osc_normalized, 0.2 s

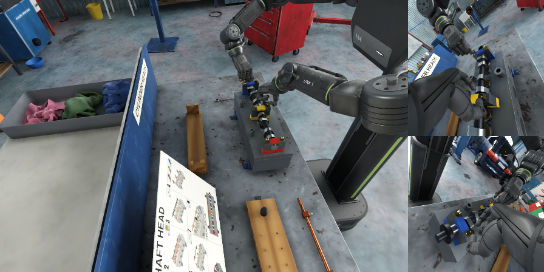R 498 -173 195, 0 1 -100, -43 90 1, 11, tips 14 23 91, 15 56 91, 5 37 62, -9 34 55, -18 33 50. L 448 2 198, 0 0 -100, -51 86 0, 11, tips 15 -22 91, 14 -56 91, 5 -37 62, -8 -34 55, -18 -33 50. Base. Camera 710 674 773, 0 -68 -73, -99 9 -9

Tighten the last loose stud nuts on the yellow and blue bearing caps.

[0.000, 0.000, 0.000, 0.000, 0.000, 0.000, 0.73, 0.000, 0.000, 0.000, 0.000, 0.000, 0.000, 0.000, 0.000, 0.000, 0.000, 0.000, 0.000, 0.000, 0.000, 0.000, 0.000, 0.000, 0.000, 0.001, 0.006, 0.004, 0.72, 0.000, 0.000, 0.000, 0.000, 0.000, 0.000, 0.000, 0.000, 0.000, 0.000, 0.000, 0.000, 0.000, 0.000, 0.000, 0.000, 0.000, 0.000]
